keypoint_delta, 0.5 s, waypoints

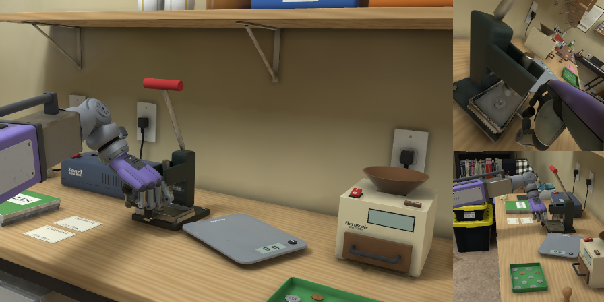R -153 331 966, 5 99 13, 94 0 -34, 11, tips 17 26 104, 18 69 106, 6 36 87, -9 31 78, -18 32 70. Camera 368, 1 19 98, 100 -4 0

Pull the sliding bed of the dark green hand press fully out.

R500501500506499498494500503t500504500i500494499m500501500r500500499l501500500
